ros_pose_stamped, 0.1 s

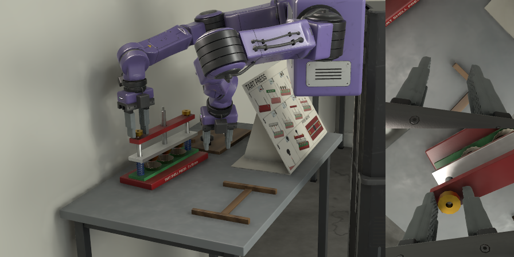R 558 13 164, 0 -1 -100, -71 -71 1, 35. L 332 39 134, 9 -41 -91, -98 -22 0, 50. Base. Camera 234 1738 723, 9 -95 -30, -100 -8 -4
right_pose: {position: {x: 0.5578, y: 0.0132, z: 0.1636}, orientation: {x: 0.924, y: -0.382, z: 0.000, w: 0.004}}
right_gripper: {position: 0.0350}
left_pose: {position: {x: 0.3319, y: 0.0393, z: 0.1341}, orientation: {x: 0.762, y: -0.611, z: 0.169, w: 0.135}}
left_gripper: {position: 0.0499}
base: {forward: 0.0000, left: 0.0000, turn_left: 0.000}

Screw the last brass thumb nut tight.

right_pose: {position: {x: 0.5579, y: 0.0132, z: 0.1635}, orientation: {x: 0.995, y: -0.096, z: 0.001, w: 0.004}}
